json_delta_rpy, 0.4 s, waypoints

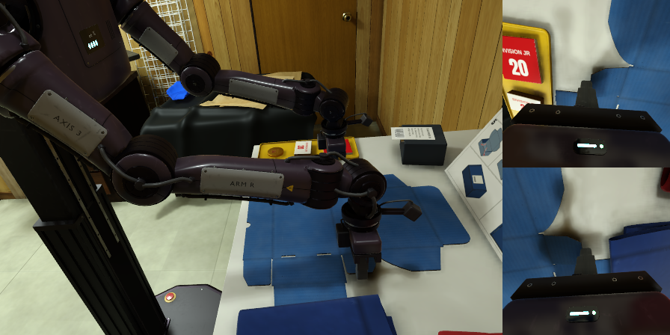R 595 -193 833, 1 -12 -99, -1 -99 12, 0. L 596 192 834, 1 12 -99, 0 -99 -12, 0. Base. Camera 486 -655 1405, -13 83 -54, 99 6 -15

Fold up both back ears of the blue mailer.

{"right": {"position": {"x": -43.4, "y": 18.2, "z": 23.3}, "rotation": {"roll": 0.9, "pitch": 0.1, "yaw": 0.2}}, "left": {"position": {"x": -44.0, "y": -17.5, "z": 24.0}, "rotation": {"roll": -0.9, "pitch": 0.1, "yaw": -0.2}, "grip": 0.01}}
